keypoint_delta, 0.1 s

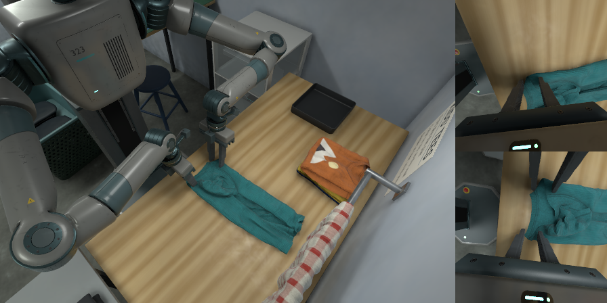R -143 809 439, 19 98 6, 73 -10 -67, 34. L -45 808 524, -3 98 -21, 76 -11 -65, 41. Base. Camera 1608, 0 82 57, 100 0 0

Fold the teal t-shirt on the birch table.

R500502501497500502503499496 L500503499500500500500500500 B500500500
